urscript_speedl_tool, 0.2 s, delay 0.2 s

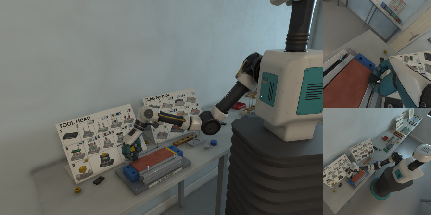R -164 576 882, 0 100 -1, -77 -1 -63, 23, tips 15 27 124, 24 66 125, 6 66 126, -10 43 56, -22 41 51. Base. Camera 664, -1 35 94, 100 4 0

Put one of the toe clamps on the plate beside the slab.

speedl(in_tool([0.000, 0.000, 0.000, 0.00, 0.00, 0.00]), a=5)
rq_move(233)
set_thumb([0.000, 0.000, 0.000])
set_index([0.000, 0.000, 0.000])
set_middle([0.000, 0.000, 0.000])
set_ring([0.000, 0.000, 0.000])
set_little([0.000, 0.000, 0.000])
set_base([0.000, 0.000, 0.00])
